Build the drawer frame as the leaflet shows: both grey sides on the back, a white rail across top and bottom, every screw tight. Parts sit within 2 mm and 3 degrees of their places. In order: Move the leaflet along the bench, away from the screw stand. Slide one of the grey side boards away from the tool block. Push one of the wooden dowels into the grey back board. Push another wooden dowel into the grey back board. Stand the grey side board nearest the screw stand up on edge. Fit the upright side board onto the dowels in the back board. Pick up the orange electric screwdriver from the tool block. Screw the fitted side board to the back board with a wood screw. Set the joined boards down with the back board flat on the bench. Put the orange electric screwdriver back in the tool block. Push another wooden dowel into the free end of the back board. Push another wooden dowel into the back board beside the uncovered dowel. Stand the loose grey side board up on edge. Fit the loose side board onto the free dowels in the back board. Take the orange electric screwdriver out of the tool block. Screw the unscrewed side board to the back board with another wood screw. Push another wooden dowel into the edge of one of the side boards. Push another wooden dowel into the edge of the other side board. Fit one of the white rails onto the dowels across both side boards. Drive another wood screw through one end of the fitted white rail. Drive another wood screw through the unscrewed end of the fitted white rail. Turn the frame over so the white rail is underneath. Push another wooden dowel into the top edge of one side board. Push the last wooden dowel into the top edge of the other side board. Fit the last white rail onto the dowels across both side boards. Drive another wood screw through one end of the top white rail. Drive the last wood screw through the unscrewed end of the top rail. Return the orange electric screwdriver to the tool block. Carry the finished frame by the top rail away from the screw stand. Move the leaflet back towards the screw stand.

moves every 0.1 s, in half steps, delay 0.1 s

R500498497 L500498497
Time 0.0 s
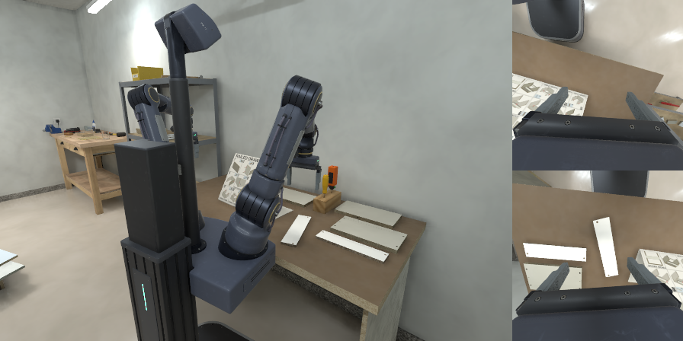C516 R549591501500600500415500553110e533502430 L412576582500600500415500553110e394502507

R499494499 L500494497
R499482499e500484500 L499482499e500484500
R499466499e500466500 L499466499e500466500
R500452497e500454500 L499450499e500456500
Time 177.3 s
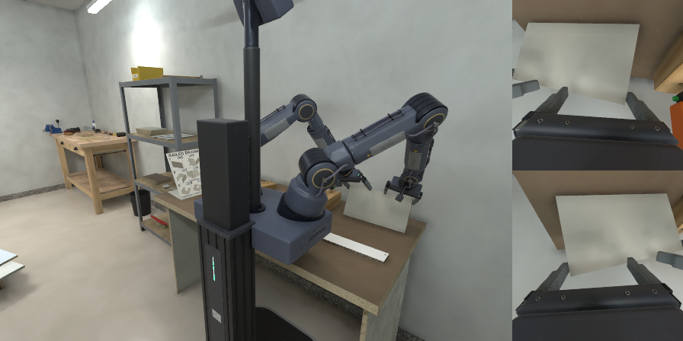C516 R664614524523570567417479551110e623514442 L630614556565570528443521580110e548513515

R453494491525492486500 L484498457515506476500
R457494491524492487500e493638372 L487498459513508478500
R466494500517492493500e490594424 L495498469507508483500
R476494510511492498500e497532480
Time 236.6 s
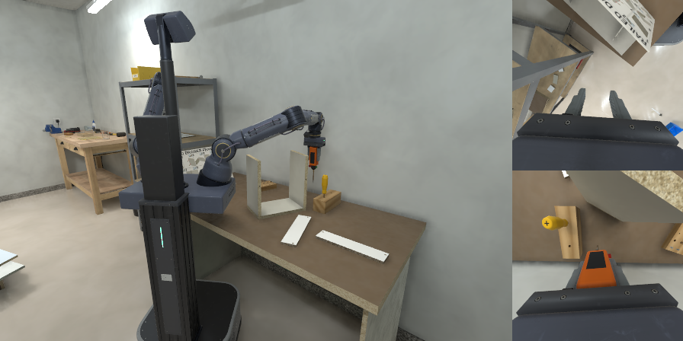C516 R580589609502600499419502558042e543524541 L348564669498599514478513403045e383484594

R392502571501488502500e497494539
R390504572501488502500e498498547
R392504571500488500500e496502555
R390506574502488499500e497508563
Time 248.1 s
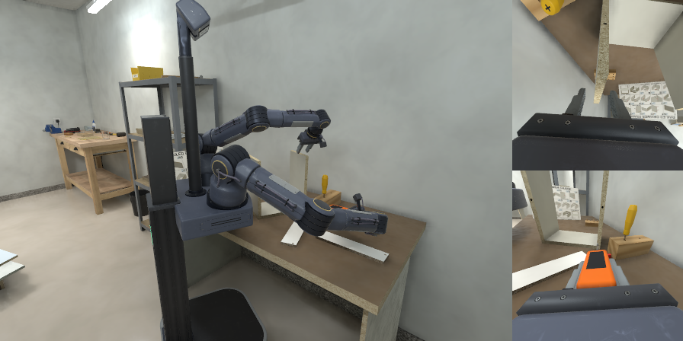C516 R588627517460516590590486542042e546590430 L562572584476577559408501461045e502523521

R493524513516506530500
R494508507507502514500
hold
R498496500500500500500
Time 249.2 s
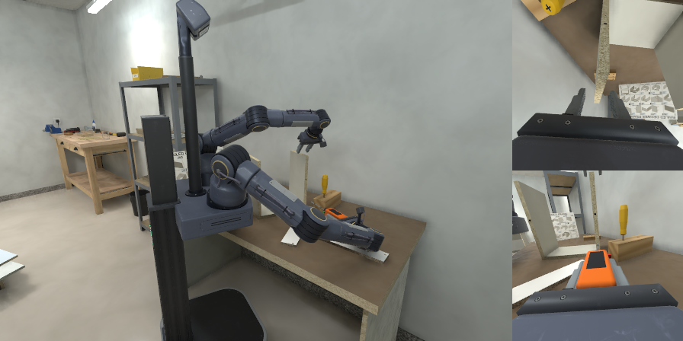C516 R588632519462500592592500538042e544600437 L562572584476577559408501461045e502523521

hold
hold
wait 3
L489516512500500502500
L480534524500502502491
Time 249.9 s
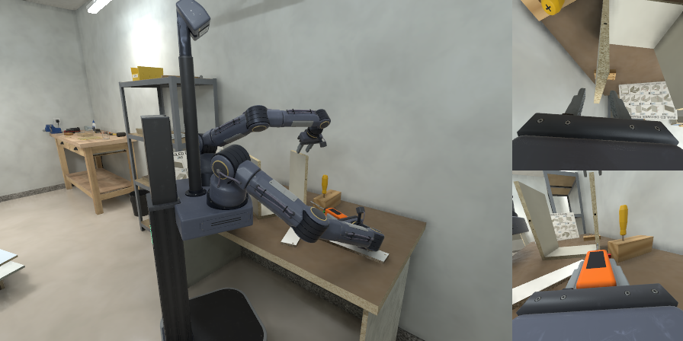C516 R588632519462500592592500538042e544600437 L562572584476577559408501461045e502523521

L478548534
L479550538
L481546537
L485536529
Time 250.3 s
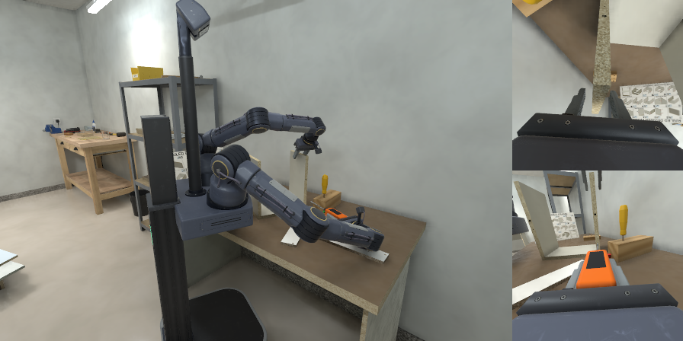C516 R588632519462500592592500538042e544600437 L558582591475577559407500462040e503525520

L490518516
L494506507
hold
L498498502500500500464
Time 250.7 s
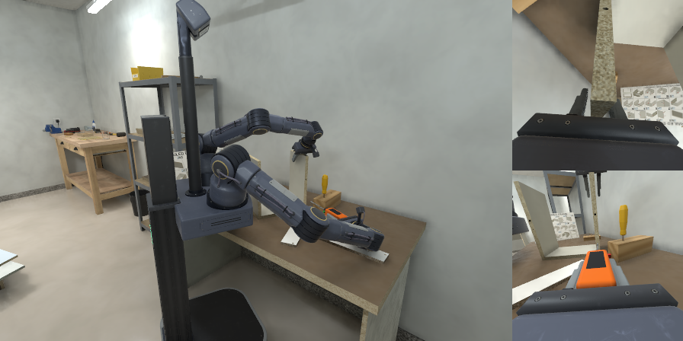C516 R588632519462500592592500538042e544600437 L556586594475577559407500462036e504526521

hold
hold
hold
hold
hold
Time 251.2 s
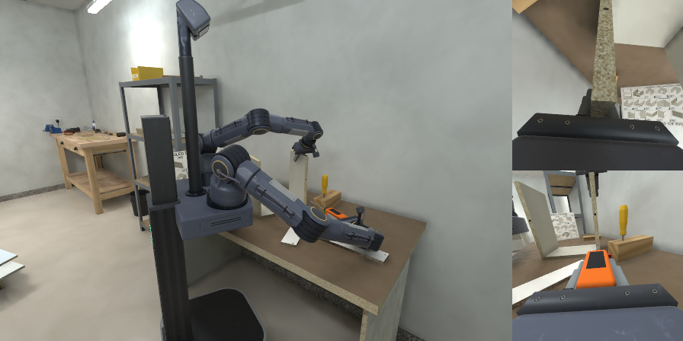C516 R588632519462500592592500538042e544600437 L557586594476577559407500462017e504526521

hold
R495496503 L486496524491500496500
R494496507 L477492548479500493500e502464535
R494496509 L469492573470500489500e502442562
R494498507 L463496582464500486500e501432584
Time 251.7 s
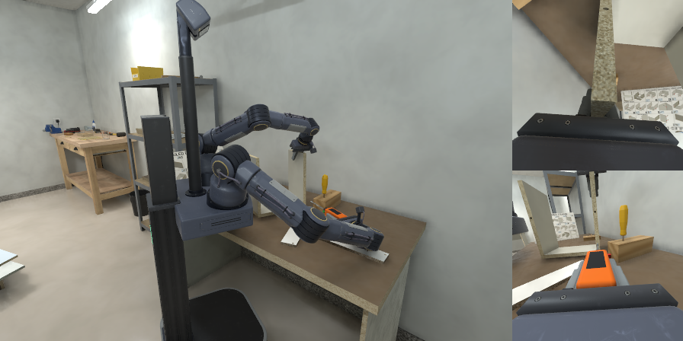C516 R587631520462500593593500538042e544600436 L554585600479583552407500462017e504522524

R495498505 L461504590462500485500
R494498507 L462510588462500485500
R494496507 L462518588462500485500
R494496507 L462524586462498487500
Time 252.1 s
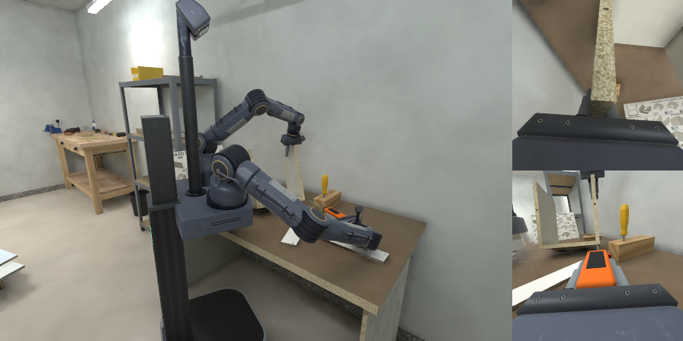C516 R587632521462500592592500538042e544600437 L547585618489596527407500463017e502508544

R495496505 L462532586462498485500
R495496505 L464536580464498488500
R495496505500502500500 L464544578464498488500e498524627
R495496505 L465550574464498488500e497540624
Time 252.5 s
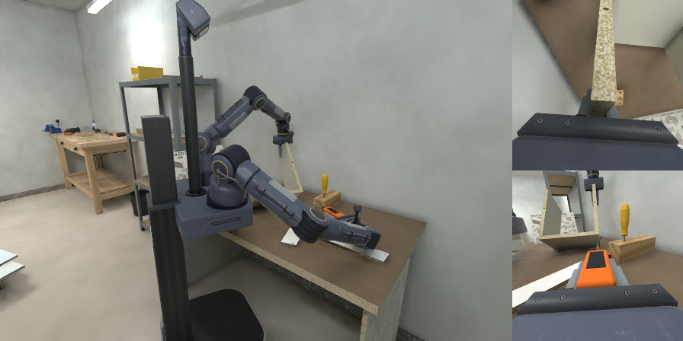C516 R586632523462500593593500538042e544600436 L540591636500600500407500463017e500503572

R495496505 L466556568464498488500e495554624
R495496505 L472560559466498488500
R495498505 L482566533466496488500
R495498505 L495568503466496488500
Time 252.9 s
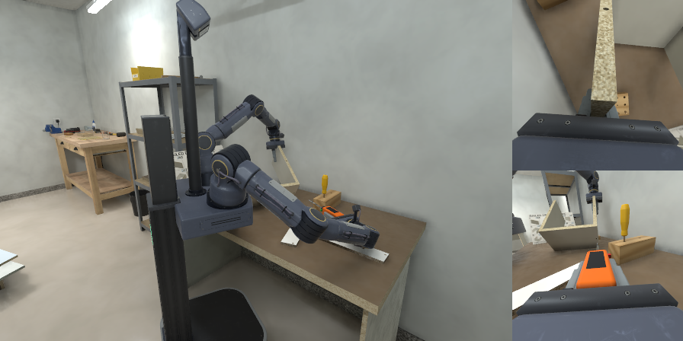C516 R585631524463500593593500537042e543600436 L534603650511595472407500464017e497513598

R495498505 L513570462468496489500
L525568434472496489500
R497498503 L530564423475498492500
R497496503 L528560429477498493500
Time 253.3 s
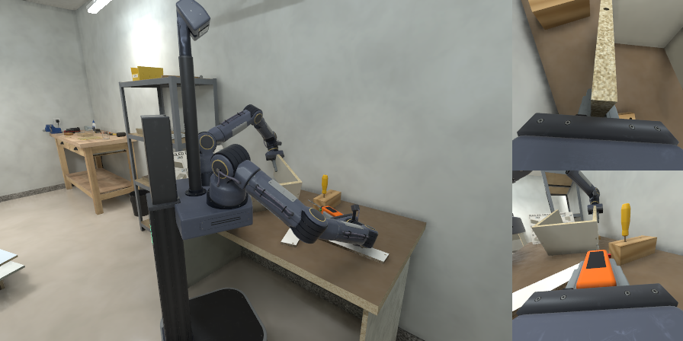C516 R585632525463500593593500537042e543600436 L537617641520583449407500463017e496525611

R497496505 L517552451481498494500e513546507
R497498503 L509544469485498495500
R495498503 L504542482487498495500
R495496505 L502542490487498495500
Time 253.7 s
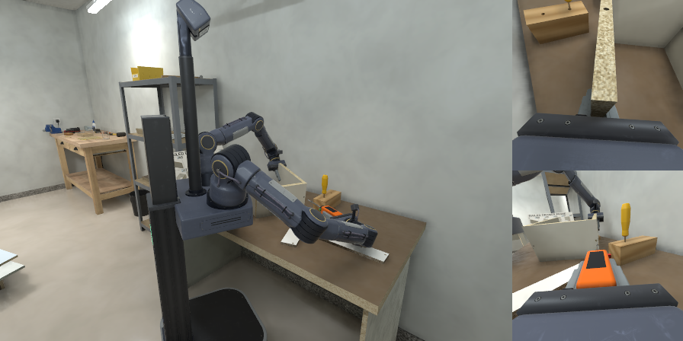C516 R585632526463500593593500537042e543601436 L541628632526572435407500463017e497535614

R495496505 L500540498489498495500
L500532502490498498500
R498498502 L500518502
R498498500 L498506500502496500500
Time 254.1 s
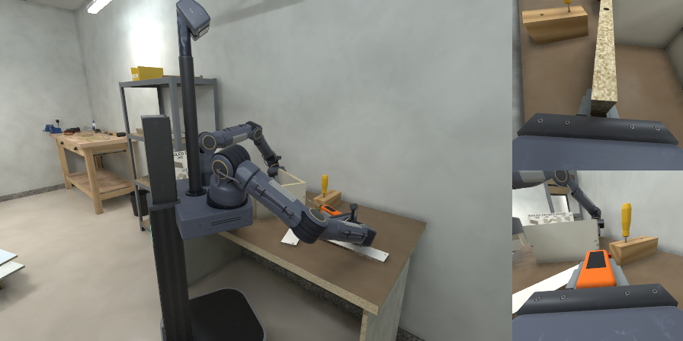C516 R584631527463500593593500537042e543601436 L541635631528563428407500464017e495548620

hold
hold
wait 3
R500498498
hold
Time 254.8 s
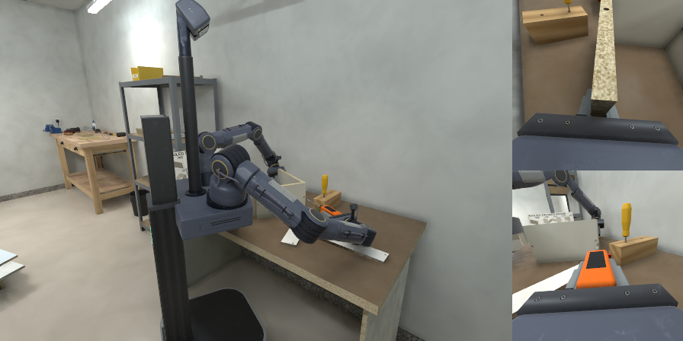C516 R584632527463500593593500537042e543601436 L541636631528563428407500463017e495549620

hold
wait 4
R488492510
R479488520
R479490522
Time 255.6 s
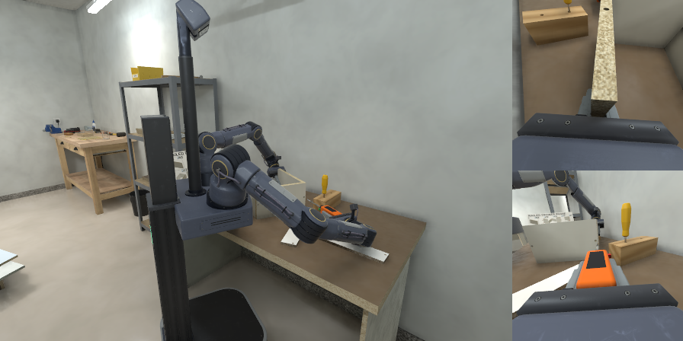C516 R584631527463500593593500537042e543601436 L541636631528563428407500463017e495549620

R485492519
R489496520
R489496522
R488498524
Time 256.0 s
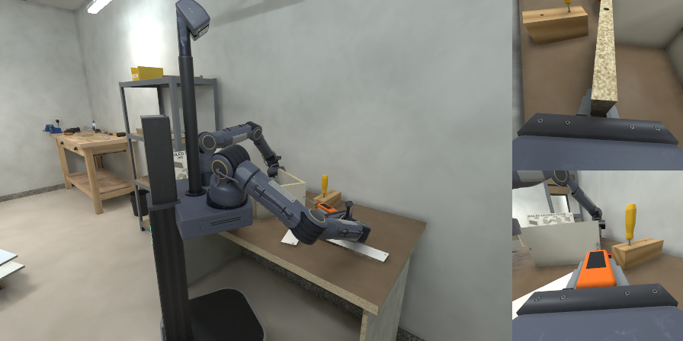C516 R580630532463500593593500537042e543601435 L541636631528563428407500463017e495548620

R488496524e499512512
R490496524
R491496521
R490496518
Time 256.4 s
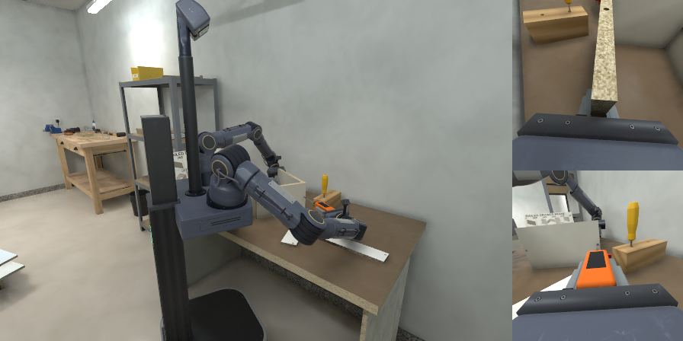C516 R579630536463501593593500537042e542602437 L541636632529563428407500463017e495549621

hold
hold
hold
hold
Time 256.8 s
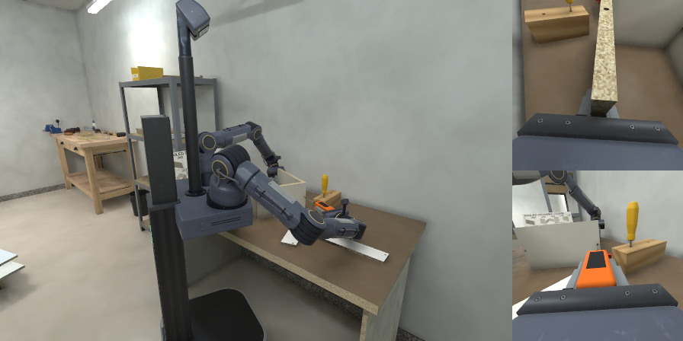C516 R579630537464501593593500536042e542602437 L541636632529563428407500462017e495549621

hold
R488496516
R487496522
R484496525
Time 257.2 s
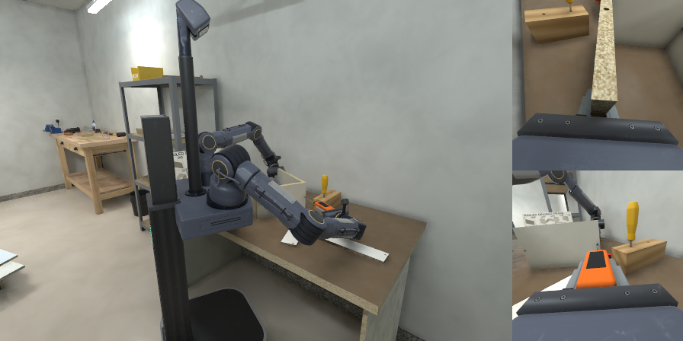C516 R579630537464501593593500536042e542602437 L541636632529563428407500462017e495549621

R481496529
R481496531 L503506488
R478496532
R478496534
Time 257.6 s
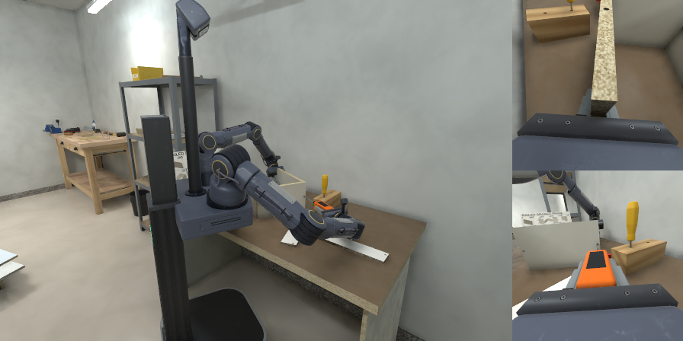C516 R578630538465501593593500535042e542603437 L540636633530563429408500461017e494549621

R478496534
R478496534
R476496534
R476496535 L509506477
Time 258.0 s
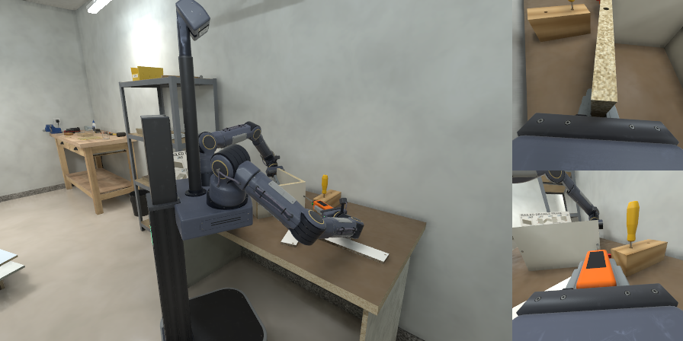C516 R578630540465501594594499535042e542603438 L539636634530564429408500461017e494549622

R476496536502494502500
R476496536
R476496535
R475494537
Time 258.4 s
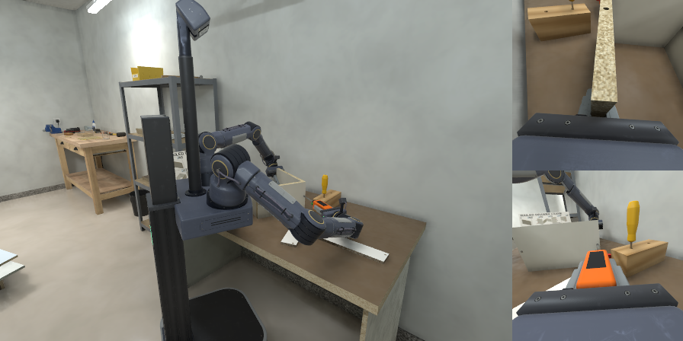C516 R578630541465500594594499535042e542603438 L539636635530564429408500461017e493549622

hold
R473494537
hold
R473496537
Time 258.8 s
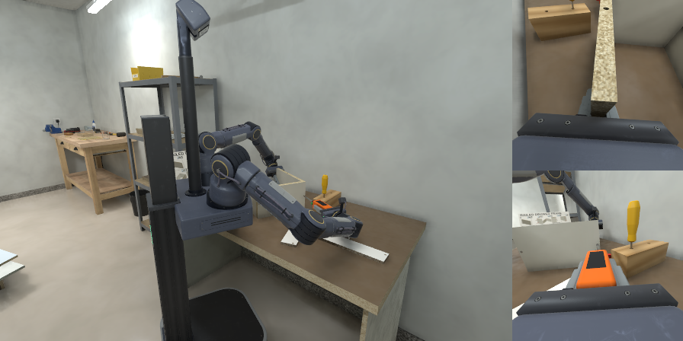C516 R578630541465501594594499535042e543603438 L539636635530564429408500460017e493549622

R473496537
hold
R473494537
R473494537
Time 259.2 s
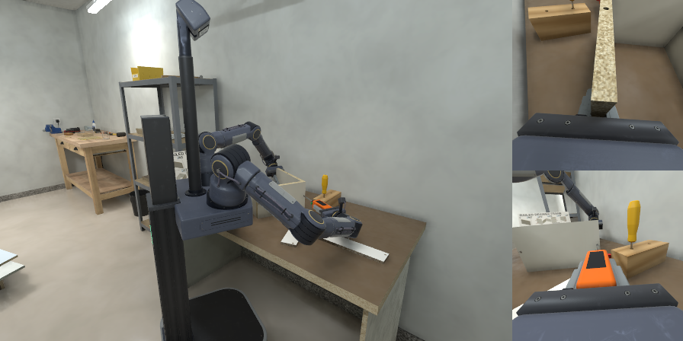C516 R577630542465500594594499535042e542603438 L539636635531564429408500460017e493549622

R473494539
hold
hold
R473496537
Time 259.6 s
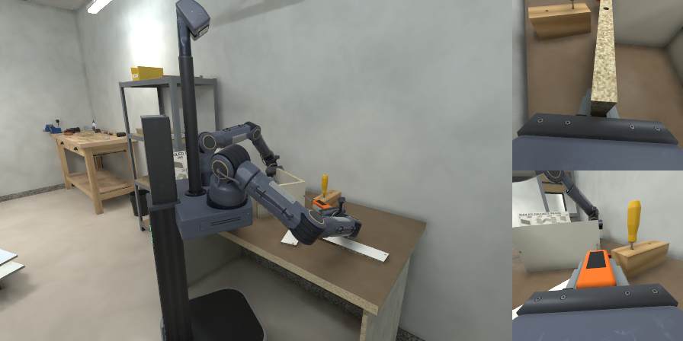C516 R577630542465501594594499535042e543603439 L539636635531564430408500460017e493549622

R473496537
R473496539
hold
hold
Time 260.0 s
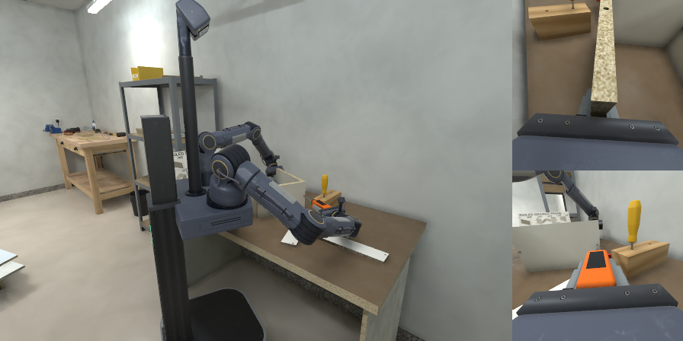C516 R577630543465500594594499535042e543603439 L539636635531564430408500460017e493549622

R473494537
R473494539
hold
hold
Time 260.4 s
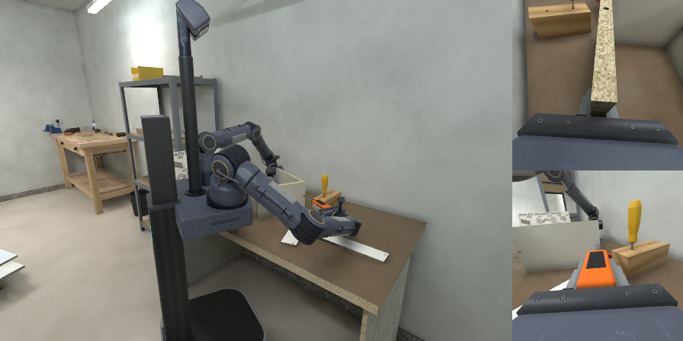C516 R577630543465501594594499535042e543603439 L539636635531564430408500460017e493549622

hold
R473496539
hold
hold
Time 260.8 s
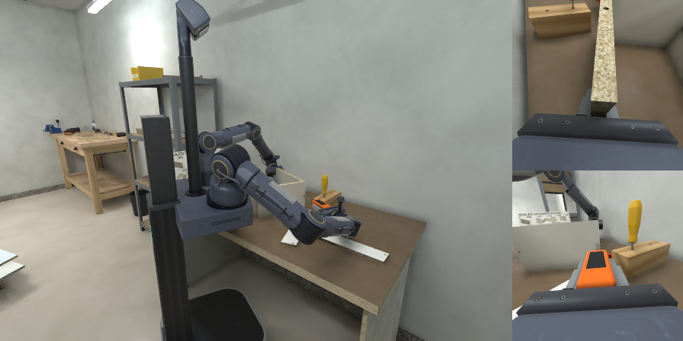C516 R577630543465500594594499535042e543603439 L539636635531564430408500460017e493549622

R473494537
hold
hold
hold
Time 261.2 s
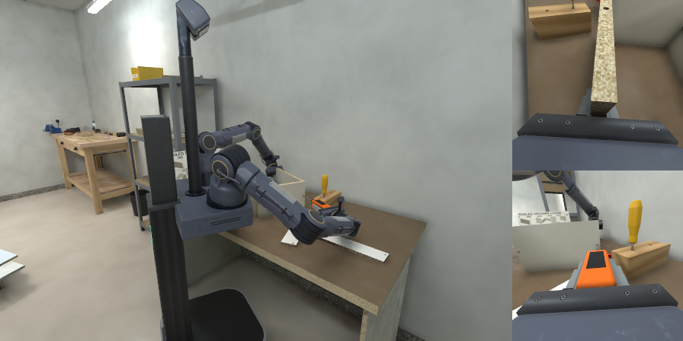C516 R577630544465501594594498535042e543603439 L539636635531564430408500460017e493549622

hold
R471496537
hold
R471496539
hold
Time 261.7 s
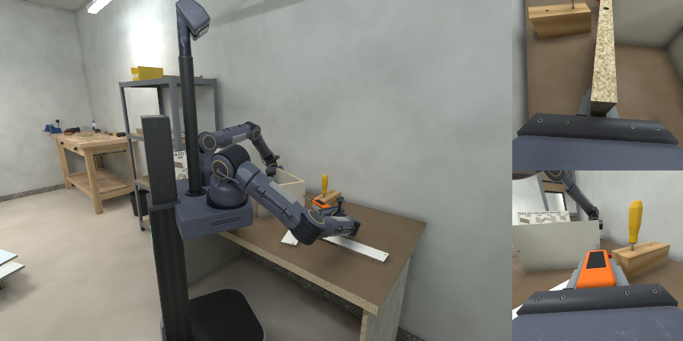C516 R577630544465500594594497535042e543604439 L539636635531564430408500460017e493549622

hold
R473494539
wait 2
R471496539
hold
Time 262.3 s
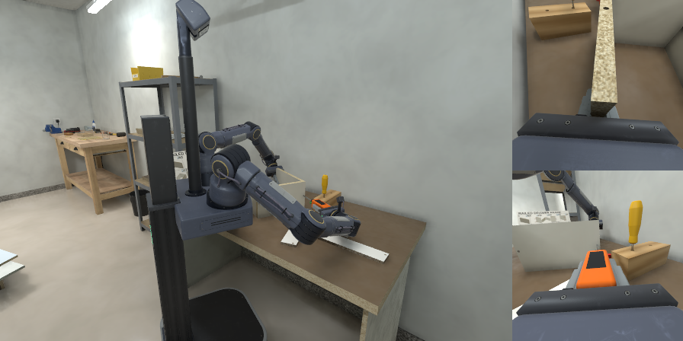C516 R577630544465501594594497535042e543603439 L539636635531564430408500460017e493549622

hold
R478494524
R487494503
R497494477
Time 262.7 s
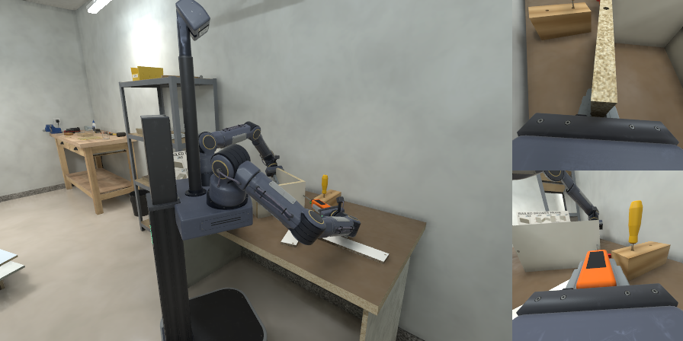C516 R577630544465501594594497535042e543603439 L539636635531564430408500460017e493549622

R508496455
R515496444
R521496441e497496487 L500506492500498500528
R515498460
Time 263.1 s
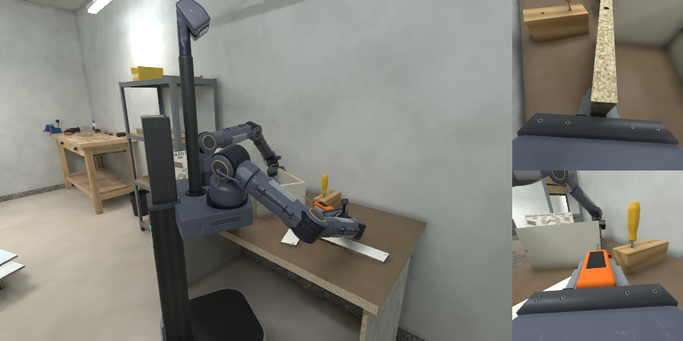C516 R579630536462500593593500538042e543601437 L541636632528564429407500463017e495548621

R506498483
hold
L498496500
hold
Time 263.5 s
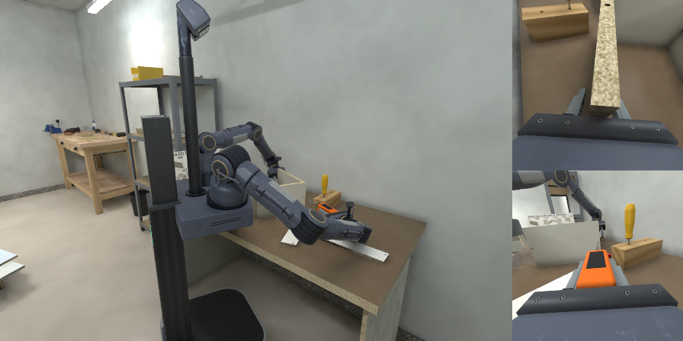C516 R581630530463500593593500537042e543601435 L541637631529564429407500462044e495549620

R498496498
R499486485493502496500 L493488513
R499472469481502494500 L487470532500500500477
R502454445468504489500 L476454552504500501500
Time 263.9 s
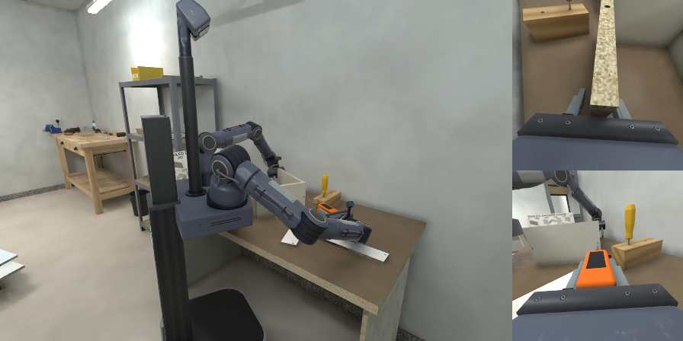C516 R581629530463502593593500537042e543600433 L541636632529564429407500462044e495548620

R505440425458506486500 L467450562507500504500
R504432411451506483500e490364418 L457470562524500510500
R506426403447506482500e483348431 L444500559545500518500e512440472
R505426403447506482500e478344450 L435518551560500524500e532430450
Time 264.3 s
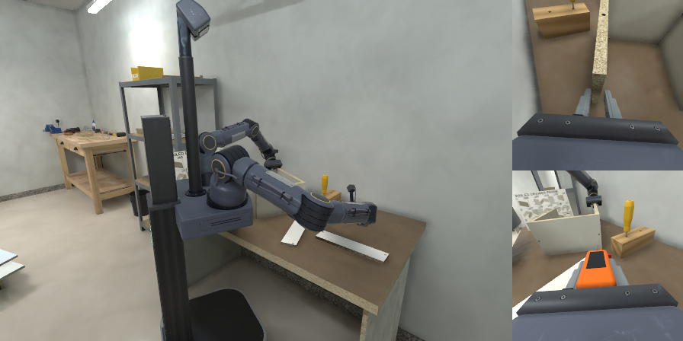C516 R582618515468533589594501533042e541577416 L534628644527571435407500462022e491543623

R508424401447506482500 L433524551566500527500e538432433
R505424403449506482500 L436524549564500527500e538450433
R508420401447508482500 L438524549562502524500e539464429
R506422401447506482500 L448516540551502520500
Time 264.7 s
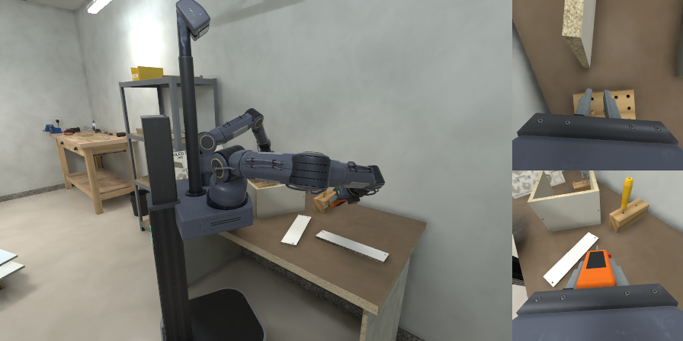C516 R584603494479568570596500528042e535543408 L521632655511595472408499462021e498529611

R506420399447506482500 L463510529538502515500
R507418397447506482500e448382531 L478506516521500509500
R508418399447506482500e449398536 L490502506507500504500
R508418401449506482500e452412540
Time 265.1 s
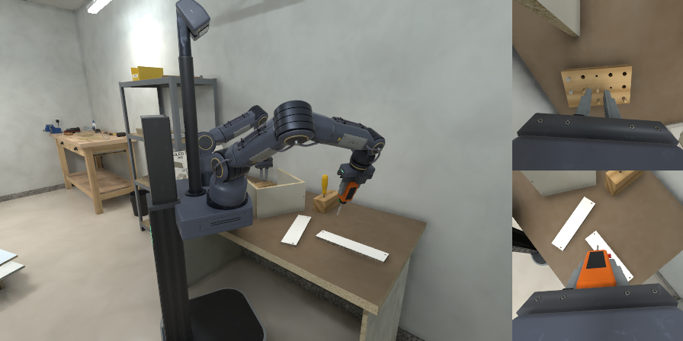C516 R586587473493592539597497524042e523515412 L513635661500600499407500462021e503526602

R507420405451506483500e454424541 L498500500
R505432421458506486500
R502452445472504489500
R501472467485502495500
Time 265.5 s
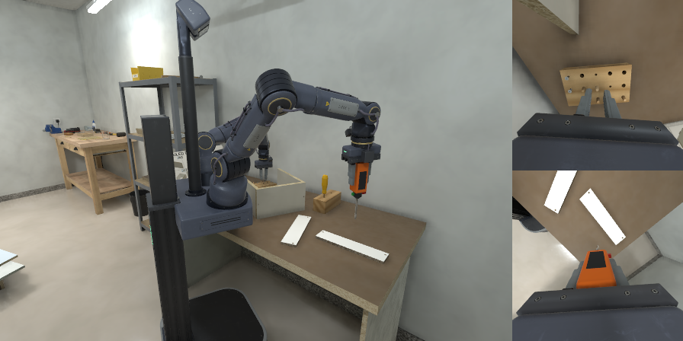C516 R588571454506600505597493521042e513498420 L513635662500600499407500462021e503526602

hold
R498496498498500500500
hold
hold
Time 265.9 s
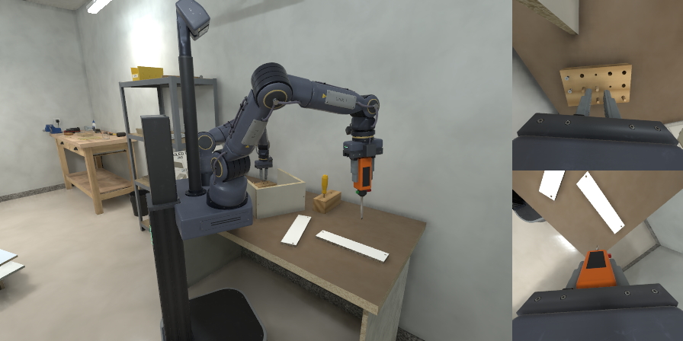C516 R588568450508600498598492521042e511496422 L513635661500600499407500462021e503527602

hold
hold
R498498502 L500500498
hold
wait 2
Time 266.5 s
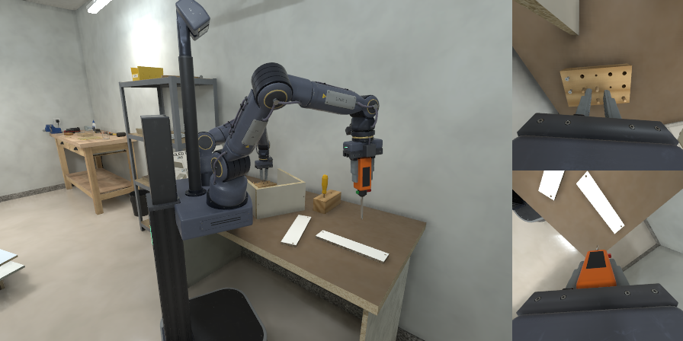C516 R588568450508600498597492521042e512496422 L513635661500600499407500462021e503527602

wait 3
L495516503502500500500
L495530505
L497536503
L498530502
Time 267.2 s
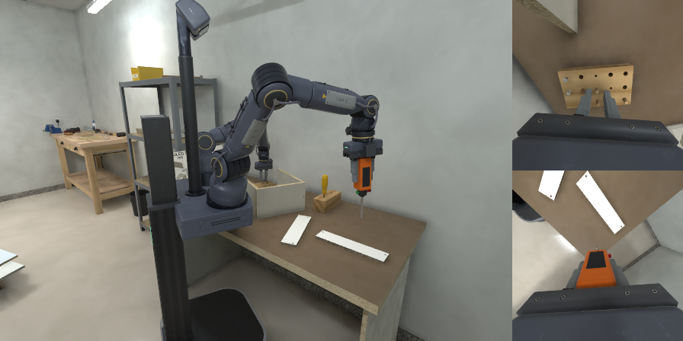C516 R588568450508600498597492521042e512496422 L513638662499600500407499462021e503529603

R496496499 L498518500
L498504500
hold
L498500500500500498478
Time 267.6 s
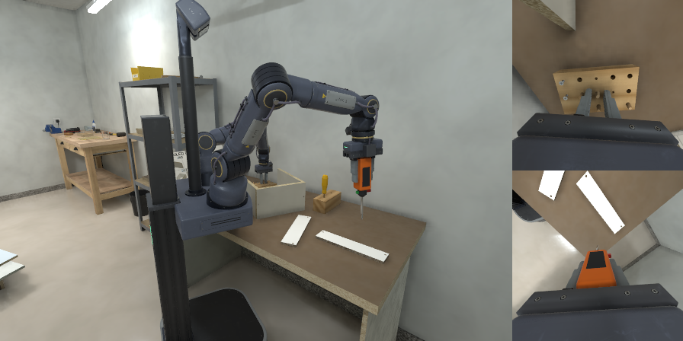C516 R588568450508600498597492521042e511496422 L513642662499600500407500462021e504532604

hold
hold
L498498502
hold
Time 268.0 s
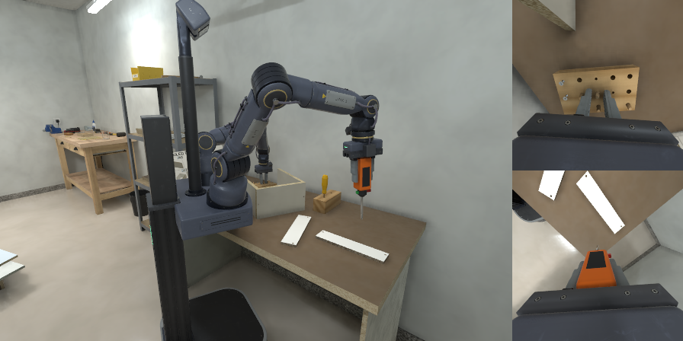C516 R588568450508600498597492521042e511496422 L513643662500600500407500462016e504531604

hold
hold
hold
L498472500
L498442498
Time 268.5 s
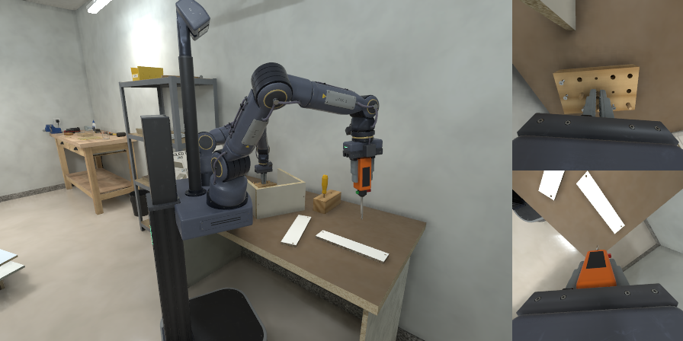C516 R588568450508600498597492521042e511496422 L513642662500600500407500462006e504531604

L504416493500502500500
L510404484500506502500e494444462
L521390472500512502500e493436447
L528386457500516500500e489434440
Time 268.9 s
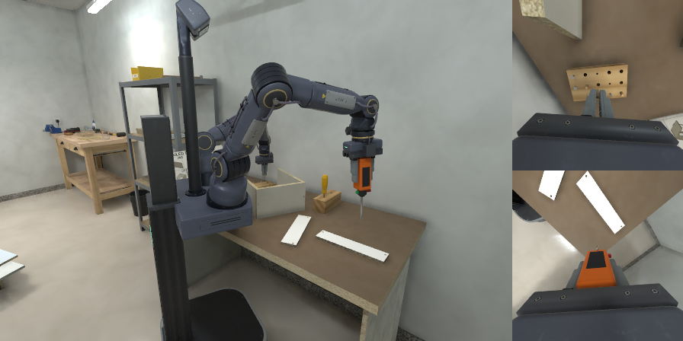C516 R588568450508600498597492521042e511496422 L515624660500600501406500465006e502521599

L540392441498518500500
L549404429498520502500
L558422417500520502500
L563442410500518500500
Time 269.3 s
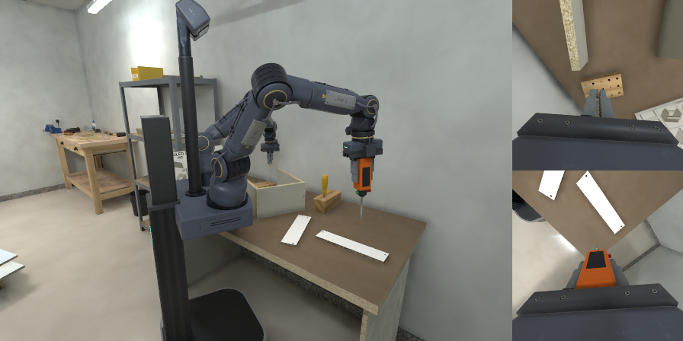C516 R588568450508600498597492521042e511496422 L524603647500600500402500478006e499507585

L567464402498518500500e506484430
L572482397498520500500e512498431
L569508403500518500500
L563524412500516500500
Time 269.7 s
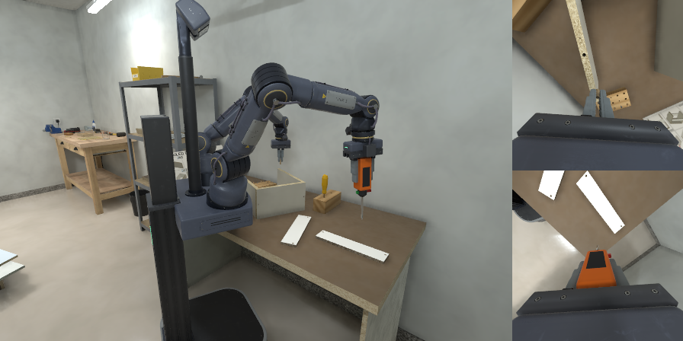C516 R588568450508600498597492521042e511496422 L539596626499600500400499492006e500502570

L546530432498512500500
L528528457498510500500
L510516482
hold
